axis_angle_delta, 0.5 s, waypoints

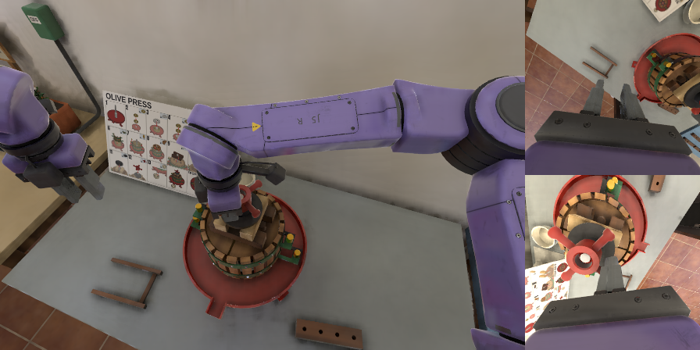R 372 65 311, 0 -1 -100, -99 -17 0, 0. L 390 331 362, 0 0 -100, 17 -98 0, 32. Base. Head 0 52. Camera 125 1 754, 62 0 -79, 0 -100 0

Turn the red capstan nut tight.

right position: 1.2 1.9 0.0; rotation: 0.89 -0.03 0.46 0.4; gripper: 0.0
left position: 0.0 0.0 0.0
base: 0.0 0.0 0.0
head: 0.1 -0.2
